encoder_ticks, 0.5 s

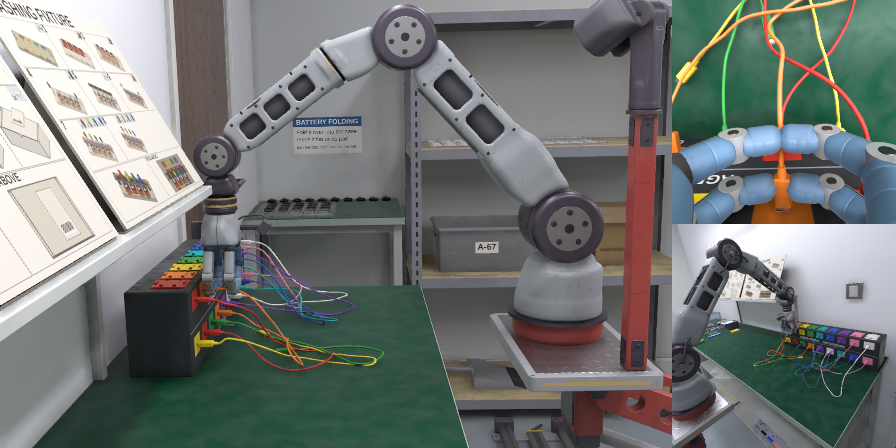R joints -1 35 92 1 54 -89, 885 8 116, 0 1 -100, 1 100 1, 0, tips 18 -8 130, 18 5 131, -18 9 129, -18 -13 129. Torso joints 403. Base. Camera 656 1373 476, 2 -99 -17, -100 -1 -2
2042,2444,3090,2058,2659,1032,0,18,-8,130,18,5,131,-18,9,129,-18,-13,129,403,0,0,2048

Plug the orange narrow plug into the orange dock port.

2042,2457,3064,2058,2669,1032,0,18,10,117,18,-23,107,-18,-15,110,-18,12,112,403,0,0,2048
